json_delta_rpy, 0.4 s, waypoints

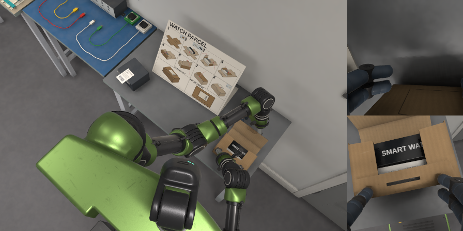R 413 -5 68, 44 -2 -90, -11 -99 -3, 95, tips 0 -57 146, 12 55 147, -12 56 147. L 611 36 49, -1 28 -96, -26 -93 -27, 96, tips 0 89 138, 12 -24 131, -12 -25 131. Base. Camera -2 -26 1349, 30 25 -92, 65 -76 1

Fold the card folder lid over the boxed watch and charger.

{"right": {"position": {"x": -0.4, "y": 0.1, "z": -10.0}, "rotation": {"roll": 0.9, "pitch": 0.8, "yaw": 0.4}, "grip": 0.63, "thumb": {"thumb_x": 0.0, "thumb_y": 2.2, "thumb_z": 0.4}, "index": {"index_x": 0.0, "index_y": -10.0, "index_z": 1.0}, "middle": {"middle_x": 0.0, "middle_y": -0.5, "middle_z": -0.7}}, "left": {"position": {"x": -20.5, "y": 0.3, "z": -8.1}, "rotation": {"roll": 1.8, "pitch": -1.4, "yaw": 2.2}, "thumb": {"thumb_x": 0.0, "thumb_y": -0.2, "thumb_z": 0.1}, "index": {"index_x": 0.0, "index_y": 0.7, "index_z": -0.6}, "middle": {"middle_x": 0.0, "middle_y": -0.1, "middle_z": -0.1}}, "base": {"forward": 0.0, "left": 0.2, "turn_left": 0.0}}
